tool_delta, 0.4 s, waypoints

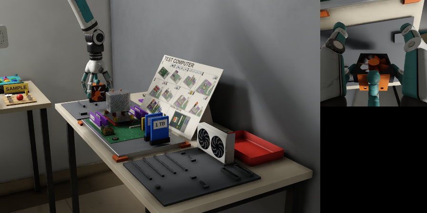R -296 450 1735, 0 100 0, -84 0 55, 92, tips 0 -94 145, 88 -29 145, 30 36 149, 12 -17 91, -43 -17 149. Base. Camera 555, 0 29 96, 100 0 0

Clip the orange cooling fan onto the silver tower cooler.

R519460486500500584485i500500500m487487496r500500501l515509496 B500500500
